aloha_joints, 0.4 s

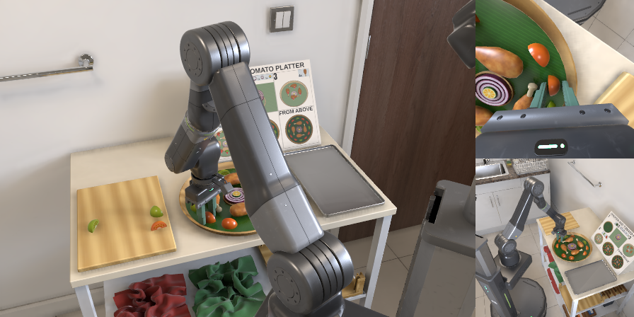R joints 24 47 97 0 36 -13, 447 -243 20, 0 0 -100, 18 98 0, 30. Torso joints 454. Base. Camera -109 560 866, 41 -72 -56, -87 -49 -1
[0.415, 0.819, 1.697, -0.005, 0.621, -0.230, 0.28, 0.454, 0.000, 0.000, 0.000]

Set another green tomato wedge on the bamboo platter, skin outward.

[0.415, 0.771, 1.694, -0.004, 0.672, -0.230, 0.27, 0.454, 0.000, 0.000, 0.000]
